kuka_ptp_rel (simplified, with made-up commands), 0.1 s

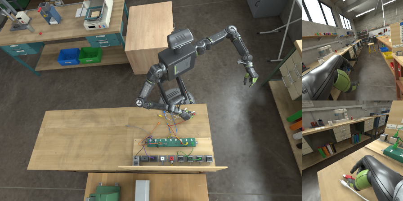R joints 16 50 -37 118 53 -42 51, 419 -102 54, -8 66 -74, 99 13 0, 7, tips 15 31 125, 15 62 125, 6 43 75, -10 40 66, -21 39 60. L joints 93 93 -102 107 122 -14 -12, 498 384 229, 42 -46 -78, -88 0 -47, 20, tips 15 -22 124, 15 -71 126, 7 -43 74, -10 -40 66, -21 -39 60. Torso joints 467. Base. Camera 821 -507 1492, -45 9 -89, 48 87 -15

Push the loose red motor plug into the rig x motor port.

R: PTP_REL {A1 0.57, A2 -2.26, A3 -1.02, A4 -2.02, A5 -1.23, A6 0.04, A7 -0.56}
R: GRIP(7.8)
L: PTP_REL {A1 0.02, A2 -0.04, A3 -0.03, A4 -0.06, A5 0.08, A6 0.00, A7 -0.07}
L: GRIP(20.5)
